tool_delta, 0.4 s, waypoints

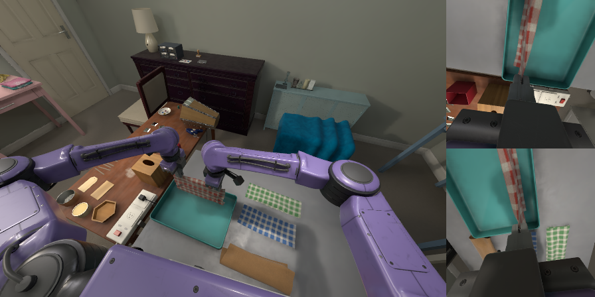R -22 558 283, 1 100 -1, 35 0 94, 2. L -191 557 346, 1 100 -1, -36 0 -93, 2. Base. Camera 731, 0 75 66, 100 0 0

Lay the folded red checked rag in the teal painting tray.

R501435587506500500501 L499565587495500500501 B500500500
